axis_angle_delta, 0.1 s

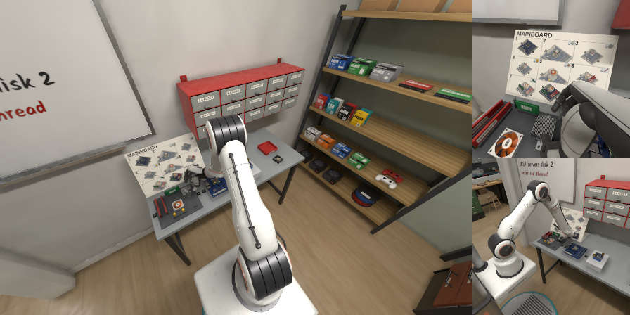R 672 67 58, 2 52 -85, 100 0 3, 37, tips 21 26 166, 21 107 167, 9 62 106, -14 57 94, -30 55 85. Base. Camera 12 113 881, 61 -37 -70, -52 -85 0

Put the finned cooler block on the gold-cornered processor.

position: 0.0 0.5 -1.2; rotation: -0.80 0.60 0.04 0.5; thumb: 0.0 0.0 0.0; index: 0.0 0.0 0.0; middle: 0.0 0.0 0.0; ring: 0.0 0.0 0.0; little: 0.0 0.0 0.0
base: 0.0 0.0 0.0
